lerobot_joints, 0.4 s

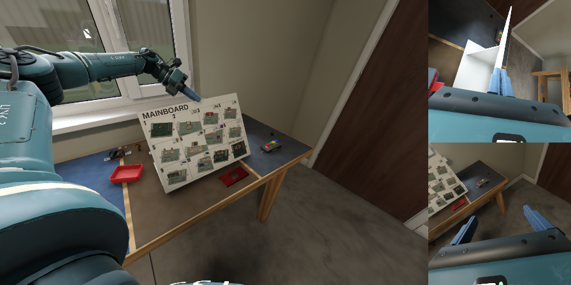R joints 51 110 -30 119 -54 48 -16, 418 -360 330, 72 43 -55, 51 -86 0, 100. L joints -45 124 39 65 -18 67 -30, 577 369 294, 41 -66 -64, -44 -75 49, 2. Torso joints 323. Base. Head 28 34. Camera 108 42 469, 73 39 -56, 47 -88 0
{"right_j1.pos": 50.8, "right_j2.pos": 109.8, "right_j3.pos": -30.0, "right_j4.pos": 119.2, "right_j5.pos": -54.0, "right_j6.pos": 47.7, "right_j7.pos": -16.2, "right_grip.pos": 91, "left_j1.pos": -45.4, "left_j2.pos": 124.4, "left_j3.pos": 39.4, "left_j4.pos": 64.6, "left_j5.pos": -17.8, "left_j6.pos": 67.4, "left_j7.pos": -30.2, "left_grip.pos": 2, "t1.pos": 322.6, "forward.pos": 0.0, "left.pos": 0.0, "turn_left.pos": 0.0, "pan.pos": 28.0, "tilt.pos": 34.0}

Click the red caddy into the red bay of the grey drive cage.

{"right_j1.pos": 50.4, "right_j2.pos": 109.5, "right_j3.pos": -29.6, "right_j4.pos": 119.1, "right_j5.pos": -54.4, "right_j6.pos": 47.8, "right_j7.pos": -15.8, "right_grip.pos": 91, "left_j1.pos": -48.9, "left_j2.pos": 122.8, "left_j3.pos": 39.0, "left_j4.pos": 66.7, "left_j5.pos": -17.1, "left_j6.pos": 64.2, "left_j7.pos": -33.5, "left_grip.pos": 0, "t1.pos": 322.5, "forward.pos": -0.2, "left.pos": 0.2, "turn_left.pos": 0.0, "pan.pos": 28.0, "tilt.pos": 34.0}
